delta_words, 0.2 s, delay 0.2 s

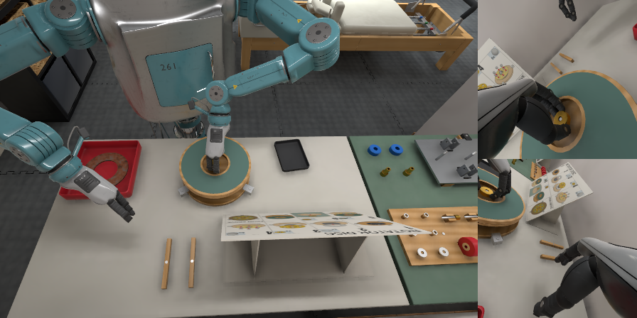R -295 593 252, 0 100 0, 84 0 -54, 84, tips 15 -3 124, 21 93 128, 4 98 125. L -55 652 424, 0 100 0, 2 0 100, 23, tips 15 -27 124, 24 -65 125, 6 -66 125. Base. Camera 736, 3 83 56, 100 -3 0

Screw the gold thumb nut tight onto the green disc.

R right 0 open 1t500500500i500505498m500500500 L left 1 up 1 away 1 cw 19 close 15t502482495i499508498m500511496 B500500500
